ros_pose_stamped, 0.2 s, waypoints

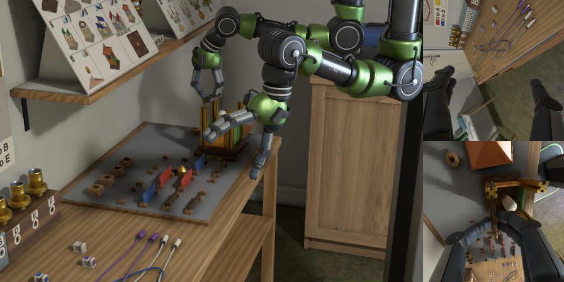R 494 -235 187, -3 12 -99, -91 40 8, 4, tips 0 -10 145, 12 11 147, -12 11 146. L 461 419 272, 64 29 -71, -65 -29 -71, 126, tips 0 75 145, 12 -74 147, -12 -74 147. Base. Camera 544 1641 790, -3 -93 -37, -100 3 0
right_pose: {position: {x: 0.4942, y: -0.2348, z: 0.1865}, orientation: {x: -0.545, y: 0.836, z: 0.057, w: 0.018}}
right_gripper: {position: 0.0044}
right_thumb: {thumb_x: 0.0000, thumb_y: -0.0104, thumb_z: 0.1452}
right_index: {index_x: 0.0115, index_y: 0.0112, index_z: 0.1465}
right_middle: {middle_x: -0.0115, middle_y: 0.0110, middle_z: 0.1461}
left_pose: {position: {x: 0.4613, y: 0.4190, z: 0.2721}, orientation: {x: -0.775, y: 0.503, z: -0.208, w: 0.320}}
left_gripper: {position: 0.1261}
left_thumb: {thumb_x: 0.0000, thumb_y: 0.0752, thumb_z: 0.1454}
left_index: {index_x: 0.0115, index_y: -0.0741, index_z: 0.1465}
left_middle: {middle_x: -0.0115, middle_y: -0.0741, middle_z: 0.1465}
base: {forward: 0.0000, left: 0.0000, turn_left: 0.000}

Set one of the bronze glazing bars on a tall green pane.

right_pose: {position: {x: 0.4928, y: -0.2363, z: 0.1780}, orientation: {x: -0.548, y: 0.834, z: 0.053, w: 0.021}}
right_gripper: {position: 0.0000}
right_thumb: {thumb_x: 0.0000, thumb_y: -0.0019, thumb_z: 0.1415}
right_index: {index_x: 0.0115, index_y: 0.0033, index_z: 0.1433}
right_middle: {middle_x: -0.0115, middle_y: 0.0035, middle_z: 0.1428}
left_pose: {position: {x: 0.4613, y: 0.4194, z: 0.2719}, orientation: {x: -0.773, y: 0.508, z: -0.209, w: 0.318}}
base: {forward: 0.0002, left: 0.0005, turn_left: 0.000}
